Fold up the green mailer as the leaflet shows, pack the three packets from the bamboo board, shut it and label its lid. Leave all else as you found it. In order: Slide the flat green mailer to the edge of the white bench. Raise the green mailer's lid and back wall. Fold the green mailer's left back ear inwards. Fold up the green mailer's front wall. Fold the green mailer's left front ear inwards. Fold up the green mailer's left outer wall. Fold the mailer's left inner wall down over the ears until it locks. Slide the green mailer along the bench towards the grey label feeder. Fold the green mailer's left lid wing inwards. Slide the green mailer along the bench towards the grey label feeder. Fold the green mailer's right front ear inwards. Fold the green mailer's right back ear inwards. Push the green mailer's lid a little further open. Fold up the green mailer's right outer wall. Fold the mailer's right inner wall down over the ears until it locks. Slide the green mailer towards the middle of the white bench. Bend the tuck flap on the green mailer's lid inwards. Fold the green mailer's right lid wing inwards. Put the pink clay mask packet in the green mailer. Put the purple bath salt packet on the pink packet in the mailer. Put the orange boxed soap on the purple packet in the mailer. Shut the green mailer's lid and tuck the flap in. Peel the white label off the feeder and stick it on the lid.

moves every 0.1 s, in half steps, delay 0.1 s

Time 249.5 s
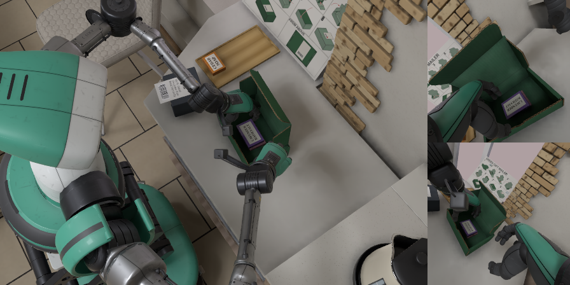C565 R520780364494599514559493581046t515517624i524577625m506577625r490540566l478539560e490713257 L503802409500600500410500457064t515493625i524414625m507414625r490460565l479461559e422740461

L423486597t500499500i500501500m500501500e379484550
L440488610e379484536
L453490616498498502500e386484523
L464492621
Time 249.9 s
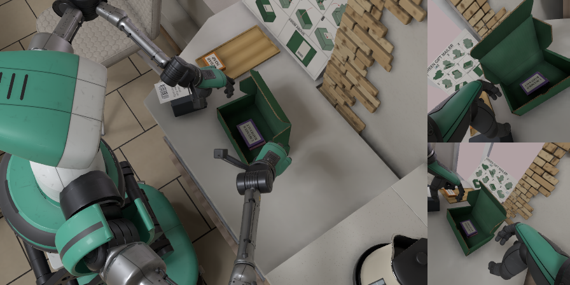C565 R519780364494599514559493581046t515517624i524577625m506577625r490540566l478539560e490713257 L486798428500600500410500457061t515491625i524416625m507415626r490460566l479461559e397737471

L474498624500496500500
L490516622500494500500
L507536618500492500500
L525556610500492500500
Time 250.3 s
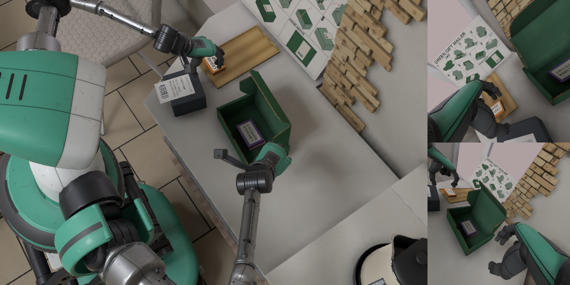C565 R519780364494599514559493581046t515517624i524577625m506577625r490540566l478539560e490713257 L481799454500600500411499455061t515491625i524415625m507415626r490460566l479461559e379735472

L533562593502492500500
L523542556
Le512498501
hold
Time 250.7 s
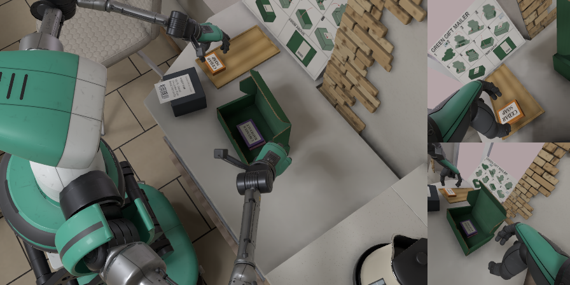C565 R520781364494599513559493581046t515517624i524577625m506577625r490540566l478539560e490713257 L486810474499600500413499450061t515491625i524415625m507415626r490460566l479461559e382738472

hold
L496542504
L495580511
L495580507
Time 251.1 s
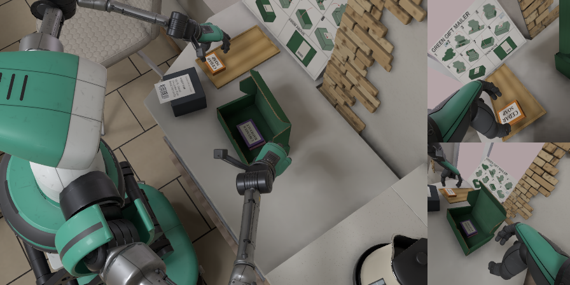C565 R519780364494599514559493581046t515517624i524577625m506577625r490540566l478539560e490713257 L486813474499600500413500450061t515491625i524415625m507415626r490460566l479461559e383738472

L500554502
L508526503
L513512507t501497500i500503500m500503500
L509510507t501489500i500509500m500509500
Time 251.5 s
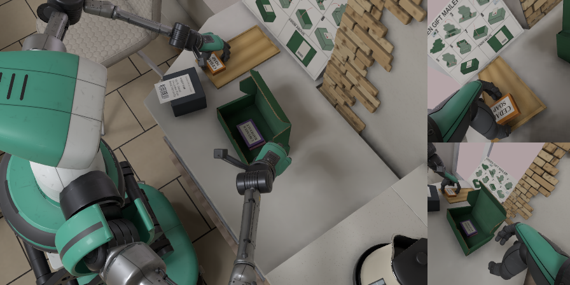C565 R519780364494599514559493581046t515517624i524577625m506577625r490540566l478539560e490713257 L486824475499600500413499450064t514495624i524415625m507415626r490460566l479461559e386742472

Li500512500m500512500
Li500512500m500512500
Lt502486500i500505500m500506500
Lt502486500i500504500m500504500
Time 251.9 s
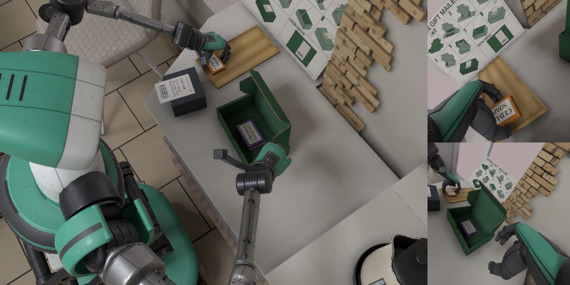C565 R519780364494599514559493581046t515517624i524577625m506577625r490540566l478539560e490713257 L487824476499600499413498450054t513496624i524427625m507427626r490460566l479461559e388743472

Lt502486500
Lt501486500
Lt501495500m500502499
Lt502488500i499505499m499505498r500500498l500500499
Lt502483499i499508498m499509497r500500497l500500497
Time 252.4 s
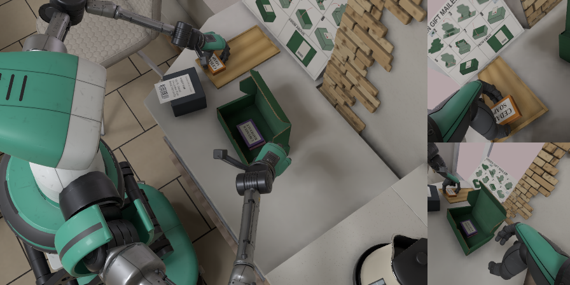C565 R519780364494599514559493581046t515517624i524577625m506577625r490540566l478539560e490713257 L487825476498600500413498450047t514492624i524430626m507430626r490460566l479461559e388743472

Lt502480498i499508498m499509497
L498498500t502479498i499509498m500509497r500500497l501500497
L500468500t501480498r500500497
L500430500l501499498e484472504
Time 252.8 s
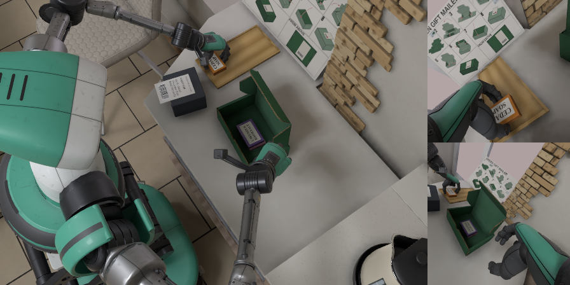C565 R519780364494599514559493581046t515517624i524577625m506577625r490540566l478539560e490713257 L487825476499600500413499450045t514491624i524431625m506431625r490460563l479461556e387743472

L500408496r500500497l500499498e480464504
L496408484500502500500
L488426445r500499497l500500498
L479444408498504500500
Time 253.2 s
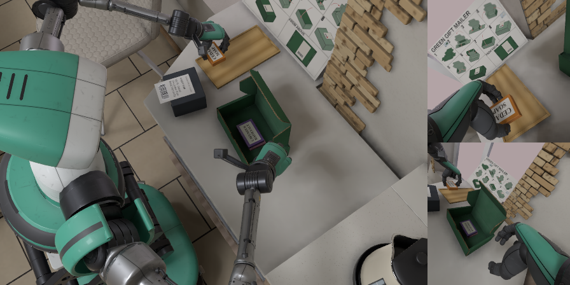C565 R519780364494599514559493581046t515517624i524577625m506577625r490540566l478539560e490713257 L487810476500600500413500450045t514491624i524431625m507431625r490460560l479460554e383737472

L477462386l500499498
L484474379500504502500
L500488375500504502500r499499499e550498498
L518498375500504502500e572500498
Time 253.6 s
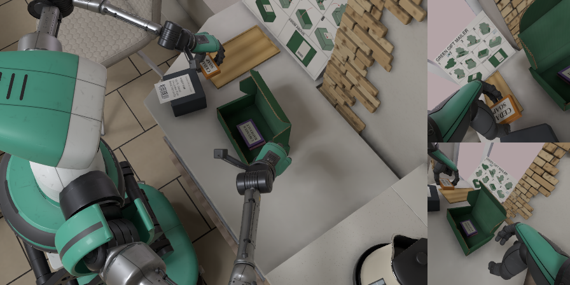C565 R519780364494599514559493581046t515517624i524577625m506577625r490540566l478539560e490713257 L483799453500600500412500453045t514491624i524431625m507431625r491459557l479459552e382736472

L530506378500506502500e593506489
L541512381m499509498r500498499l500499499e604514480
L552514387498504500500e613516467
L565516398498504500500e614516455
